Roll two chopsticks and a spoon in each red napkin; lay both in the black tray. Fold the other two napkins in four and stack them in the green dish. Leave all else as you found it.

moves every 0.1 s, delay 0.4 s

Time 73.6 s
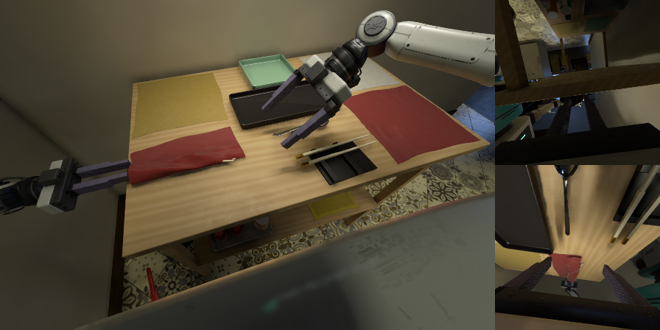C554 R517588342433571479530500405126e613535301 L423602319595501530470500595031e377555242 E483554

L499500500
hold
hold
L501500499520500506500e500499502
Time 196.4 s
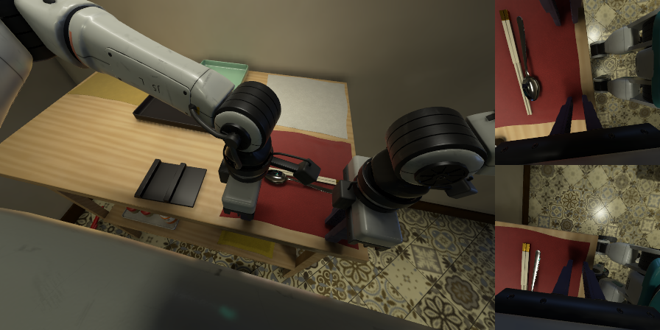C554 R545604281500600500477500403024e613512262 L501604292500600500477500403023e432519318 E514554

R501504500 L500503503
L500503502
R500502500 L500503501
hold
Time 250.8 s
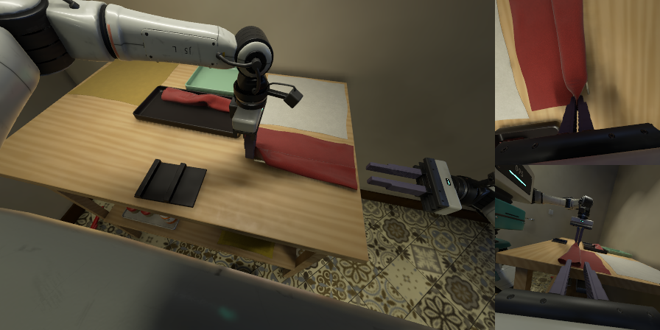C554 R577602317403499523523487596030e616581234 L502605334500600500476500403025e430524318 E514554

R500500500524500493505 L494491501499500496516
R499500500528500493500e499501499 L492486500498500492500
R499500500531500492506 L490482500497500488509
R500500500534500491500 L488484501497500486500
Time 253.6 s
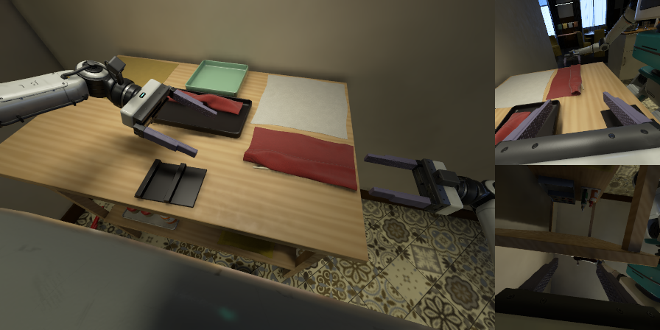C554 R577602317403499523477500403094e607590237 L474588337589541479476500403126e379544287 E514554

R498500499
R494500498
R490499497
R486498496499500499503
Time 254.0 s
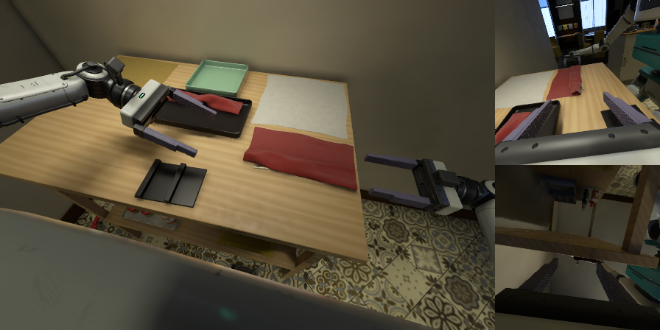C554 R577602317403499523477501403094e606590237 L474588337589540479476501403126e379544287 E514554

R484499495
R484499495e499505486
R483500498
R483500501
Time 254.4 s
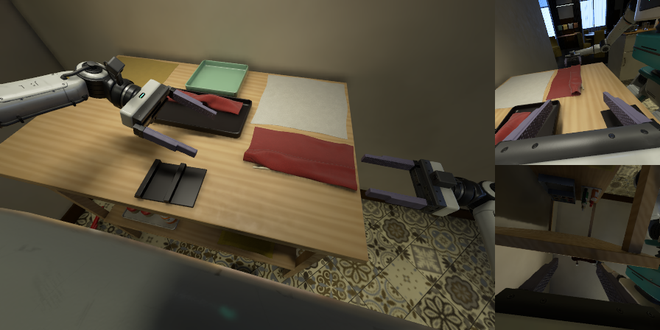C554 R573602316403500523477500403094e606592233 L474588337589541479476501403126e378544287 E514554

R483500503
R483500504
R482500504
R483500505
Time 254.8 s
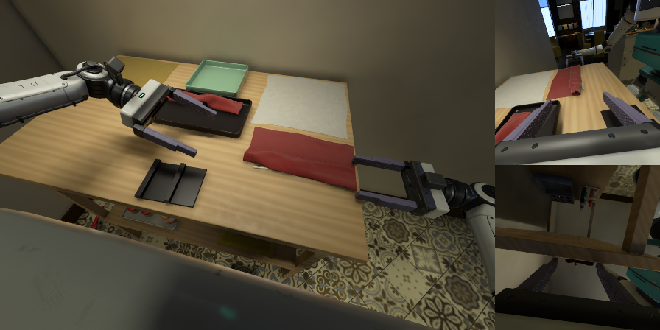C554 R566602315403500523477500403097e604594229 L474588337589541479476501403126e378544287 E514554

R483500504
R483501504
R482501504
R483500505500501500497
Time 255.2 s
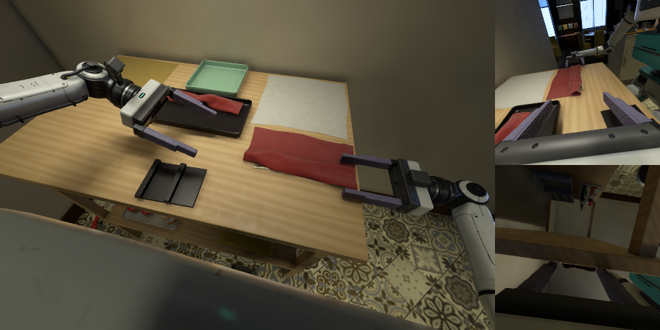C554 R559602316403500523477500403097e602596229 L474588337589541479476501403126e379544287 E514554

R483501504
R485502503500500500500
R489501502
R493501502
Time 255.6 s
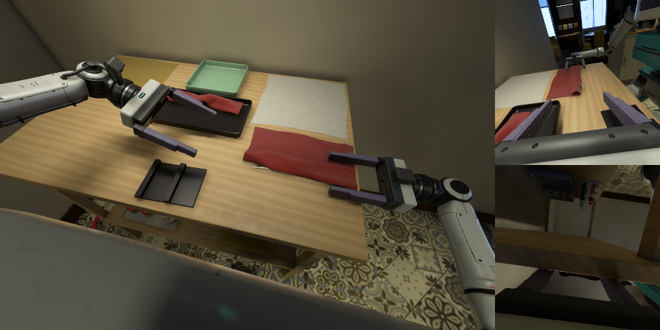C554 R551602318403500523477500403097e599598230 L474588337589541479476501403126e379544287 E514554

hold
hold
R500500500500500500495
hold
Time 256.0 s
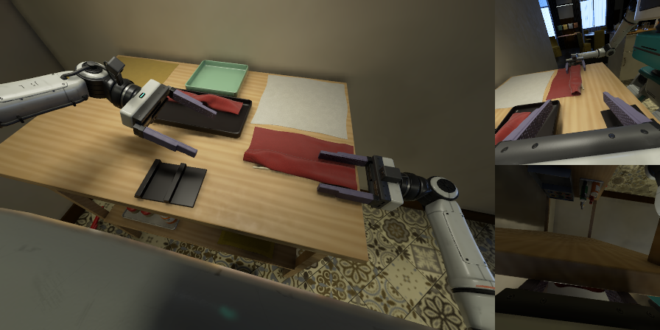C554 R546602319403500523477500403094e596599230 L474588337589541479476501403126e379544287 E514554

R500500501500500500495
hold
hold
R500500500500500500495
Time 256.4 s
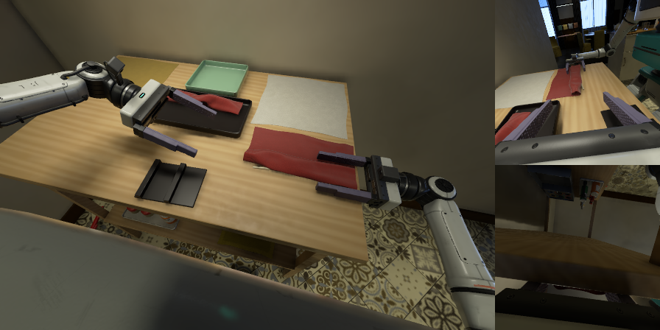C554 R545603320403500523477500403089e596600230 L474588337589541479476501403126e379544287 E514554

hold
R500500501500500500495
hold
hold
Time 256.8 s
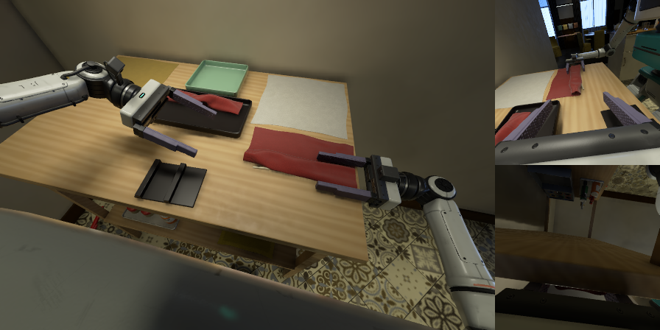C554 R545603320403500523477500403079e596600230 L474588337589541479476501403126e379544287 E514554

R500500500500500500495
hold
R501500501500500500495
hold
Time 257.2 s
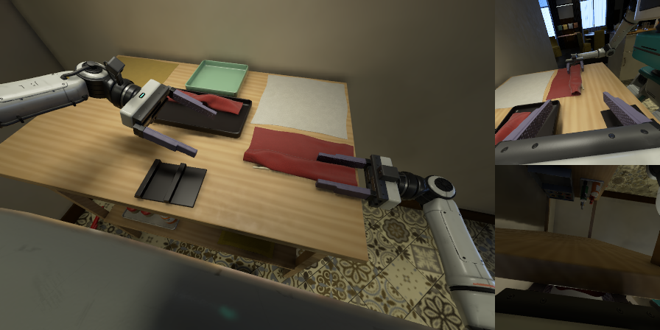C554 R545603320403500523477500403074e596600231 L474588337589541479476501403126e379544287 E514554

R500500500500500500497
R499500500500500500495
R500500500500500500495
R500500501500500500495
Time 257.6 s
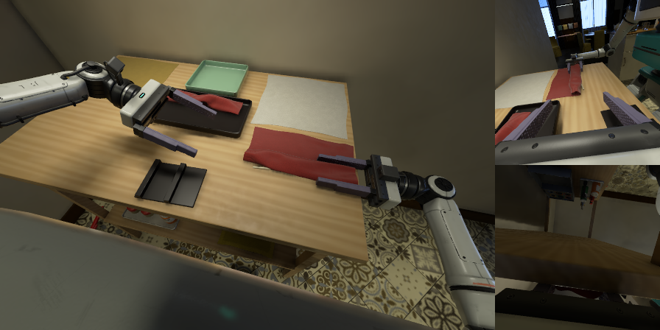C554 R545603320403500523477500403064e596599231 L474588337589541479476501403126e379544287 E514554

R500499501500500500495
R500500500500500500495
hold
hold
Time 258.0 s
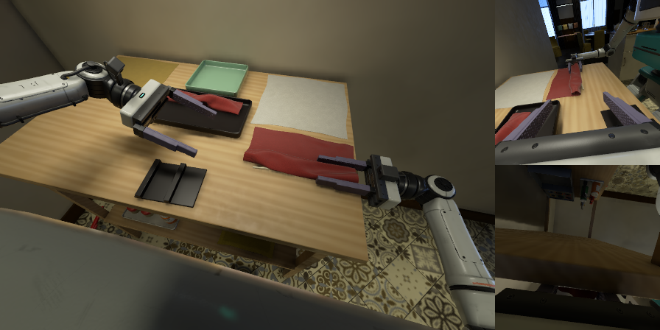C554 R545603320403500523477500403054e596599231 L474588337589541479476501403126e379544287 E514554

hold
R500500500500500500495
hold
R500500501500500500495
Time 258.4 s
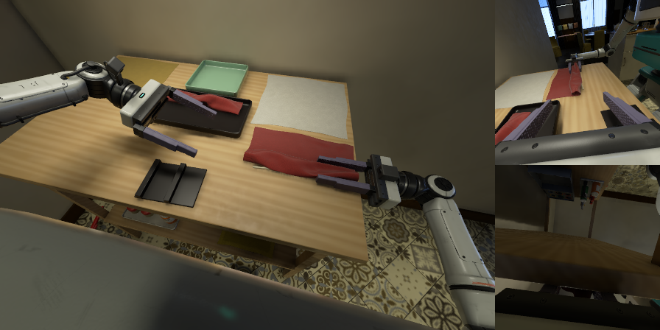C554 R545603320403500523477500403050e596599231 L474588337589541479476501403126e379544287 E514554

hold
hold
hold
R500500500500500500495
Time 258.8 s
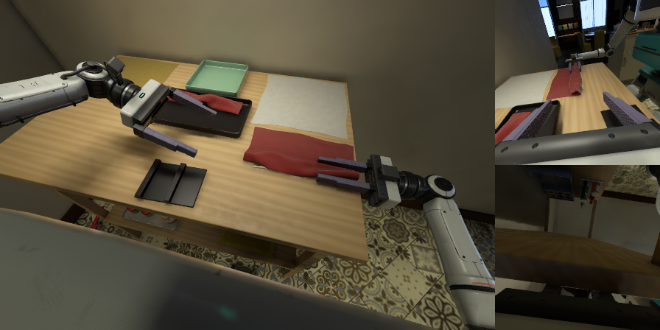C554 R545603320403500523477500403040e596599231 L474588337589541479476501403126e379544287 E514554

hold
R500500501500500500495
hold
hold
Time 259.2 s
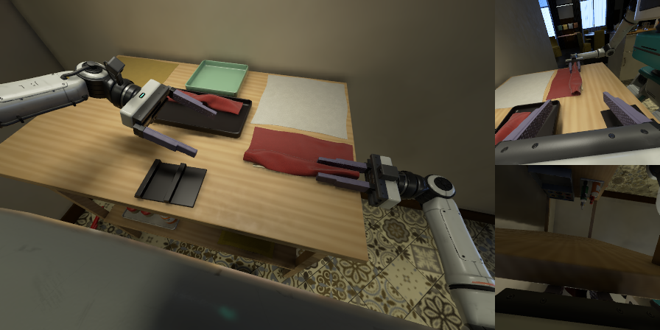C554 R545603321403500523477500403035e596599231 L474588337589541479476501403126e379544287 E514554

hold
R501500500500500500495
hold
R501500501500500500497
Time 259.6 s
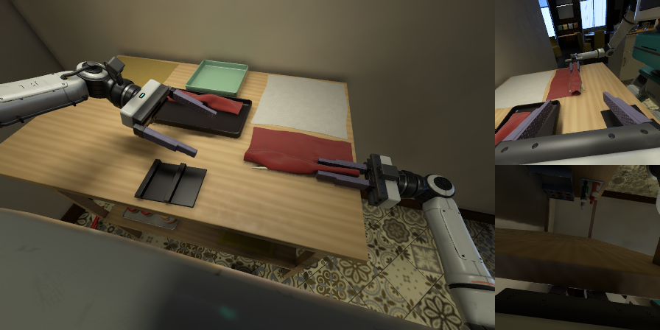C554 R545603321403500523477500403030e596599231 L474588337589541479476501403126e379544287 E514554

R500500501
hold
hold
R500500500500500500495
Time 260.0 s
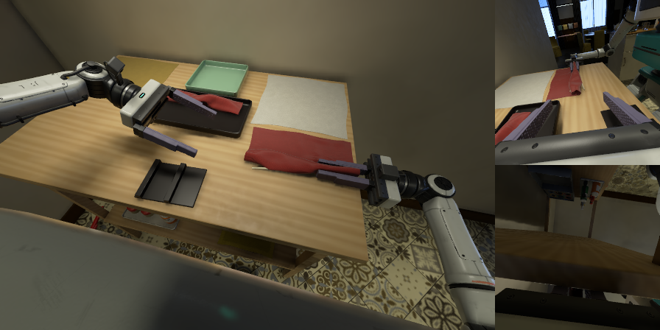C554 R546603321403500523477500403023e596599232 L474588337589541479476501403126e378544287 E514554

hold
R500500500500500500495
hold
R500501500500500500495
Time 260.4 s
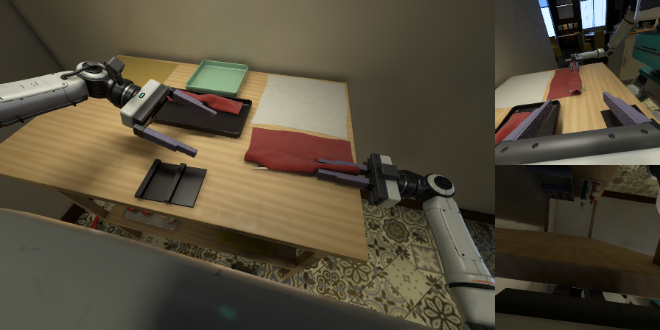C554 R546602321403500523477500403021e596599232 L474588337589541479476501403126e379544287 E514554

hold
R500502500500500500504
hold
R500501500500500499504
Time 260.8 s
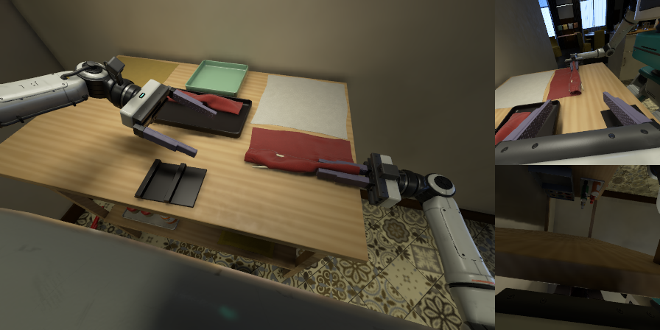C554 R546602321403500523477500403019e596599232 L474588337589541479476501403126e379544288 E514554

hold
R500500500499500500504
hold
hold
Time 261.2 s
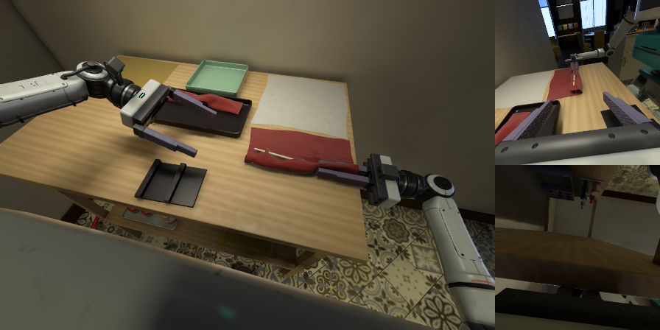C554 R545602321403500523477500403014e596599232 L474588337589541479476501403126e379544287 E514554

hold
hold
hold
hold
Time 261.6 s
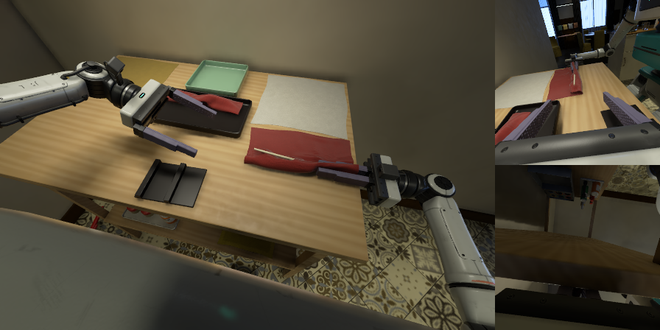C554 R546602321403500523477499403014e596599232 L474588337589541479476501403126e379544287 E514554

hold
hold
hold
hold
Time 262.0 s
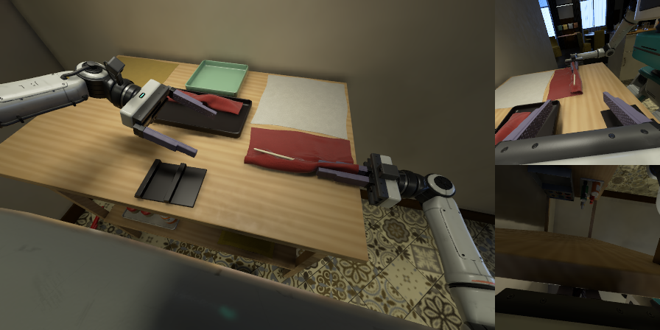C554 R545602321403500523477499403014e596599232 L474588337589541479476501403126e379544287 E514554

hold
hold
hold
hold
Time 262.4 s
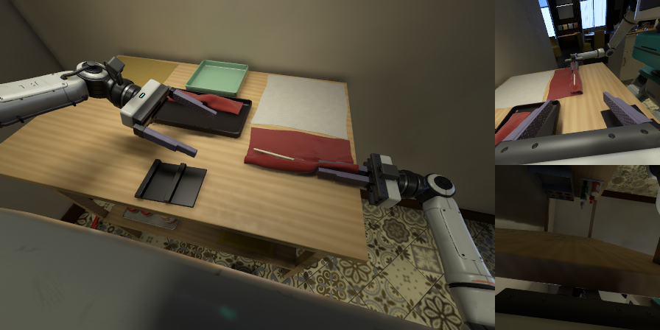C554 R545602321403500523477499403014e596599232 L474588337589541479476501403126e379544287 E514554

hold
hold
hold
hold
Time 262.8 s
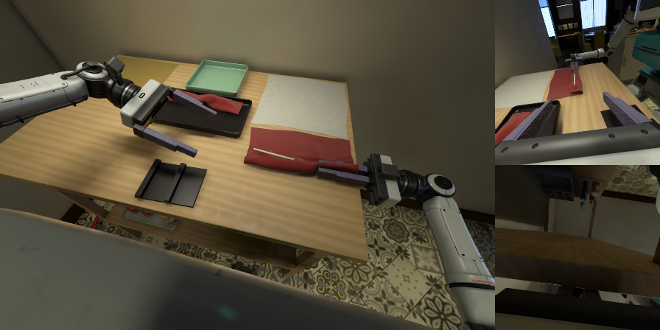C554 R545602321403500523477499403014e596599232 L474588337589541479476501403126e379544287 E514554

hold
hold
hold
hold
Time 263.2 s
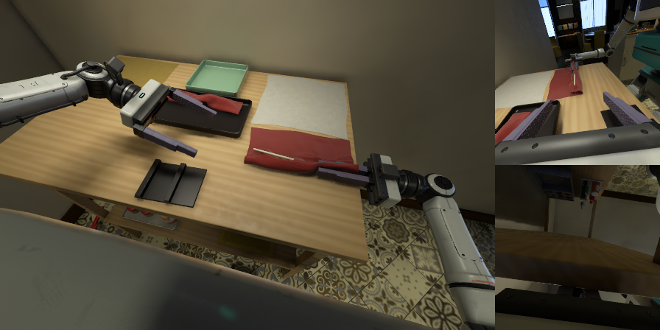C554 R545602321403500523477499403014e596599232 L474588337589541479476501403126e379544287 E514554

hold
hold
hold
hold
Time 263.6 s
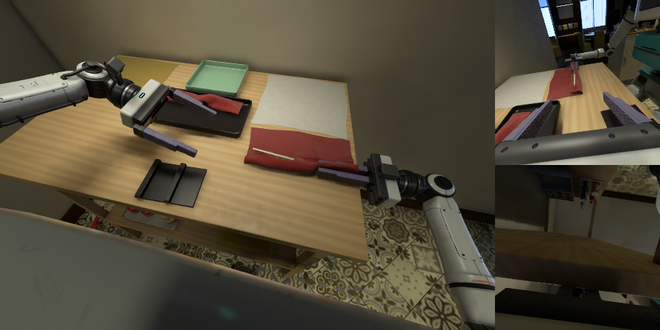C554 R545602321403500523477499403014e596599232 L474588337589541479476501403126e379544287 E514554

hold
hold
hold
hold
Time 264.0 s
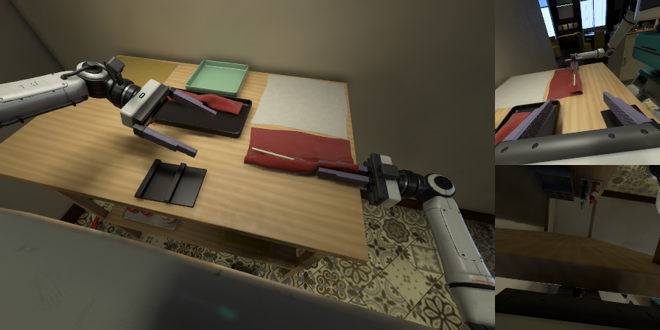C554 R545602321403500523477499403014e596599232 L474588337589541479476501403126e379544287 E514554

hold
hold
hold
hold
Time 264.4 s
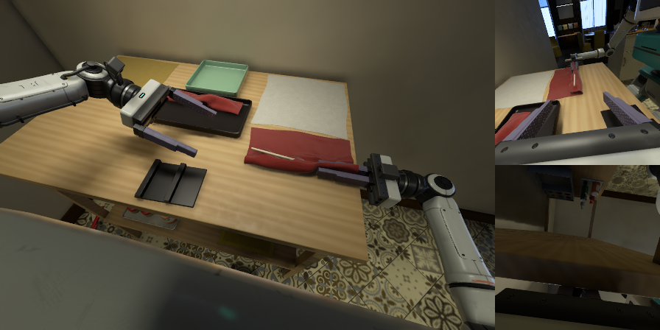C554 R545602321403500523477499403014e596599232 L474588337589541479476501403126e379544287 E514554

hold
hold
hold
hold
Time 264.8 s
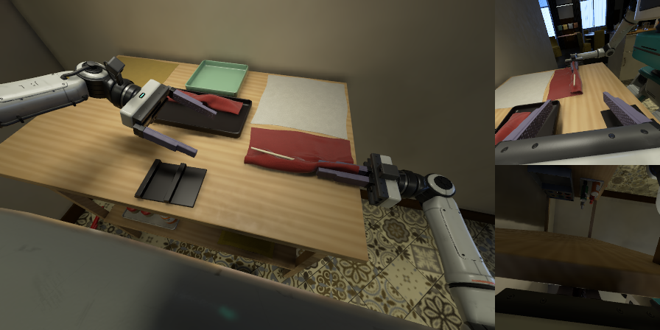C554 R545602321403500523477499403014e596599232 L474588337589541479476501403126e379544287 E514554

hold
hold
hold
hold
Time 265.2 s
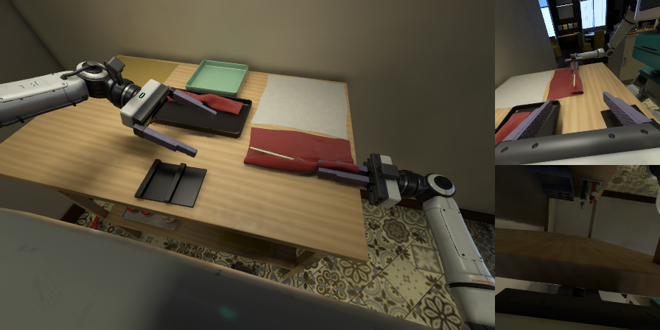C554 R545602321403500523477499403014e596599232 L474588337589541479476501403126e379544287 E514554

hold
hold
hold
hold
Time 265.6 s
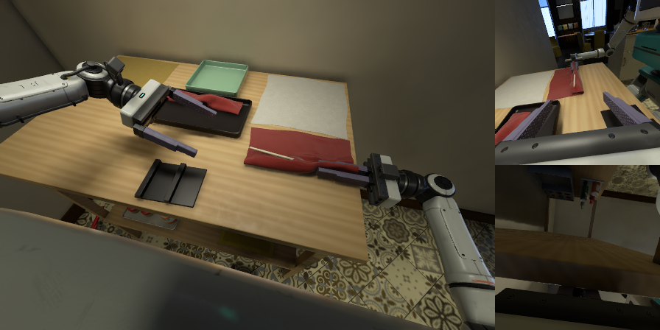C554 R545602321403500523477499403014e596599232 L474588337589541479476501403126e379544287 E514554

hold
hold
hold
R500500501494500501500
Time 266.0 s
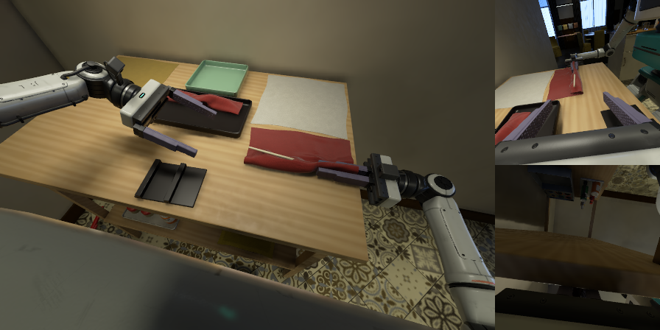C554 R545602321403500523477499403014e596599232 L474588337589541479476501403126e379544287 E514554

R500499502487500502500e507496499
R501498502484500502500
R501497501483500501500
R500497501483501502500
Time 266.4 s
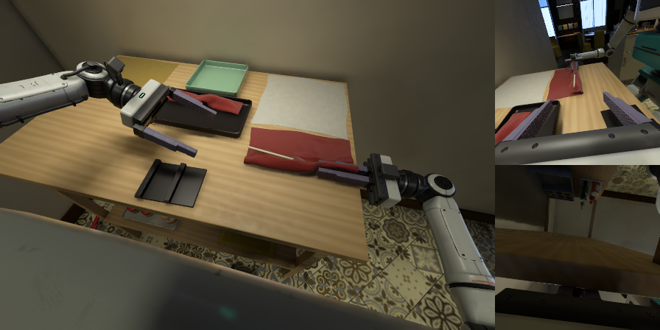C554 R545602321403500523477496403014e596599232 L474588337589541479476501403126e379544287 E514554

R500497501483501502500
R500498501484500502500
R500497502484500502500
R501498502484501502500
